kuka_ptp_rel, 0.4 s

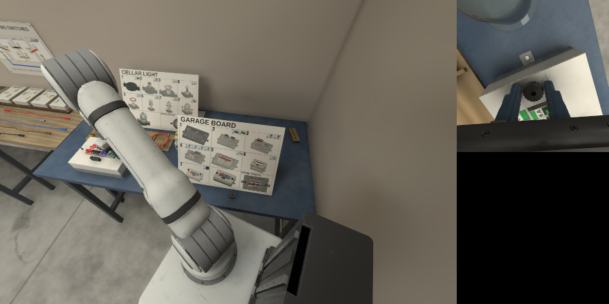R joints 18 46 92 0 43 165, 621 -183 87, 0 0 -100, 6 100 0, 32. Torso joints 535. Base. Head -64 51. Camera -43 82 760, 27 -56 -78, -90 -44 0

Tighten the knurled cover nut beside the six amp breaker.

PTP_REL {A1 -0.10, A2 0.01, A3 -0.12, A4 -0.24, A5 0.25, A6 -48.09}
